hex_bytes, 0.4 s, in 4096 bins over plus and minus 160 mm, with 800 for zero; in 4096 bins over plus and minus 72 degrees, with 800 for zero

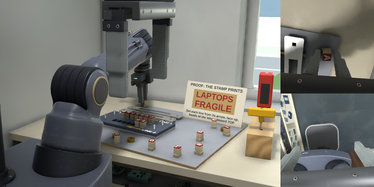R 2 89 449, 0 100 0, -43 0 -90, 110. L 14 386 1478, 5 99 9, 46 -10 88, 27. Base. Camera 427, 0 24 97, 100 -1 0

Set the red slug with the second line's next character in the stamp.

8008008008008008000008017F98367FF8007FBEFF800800800
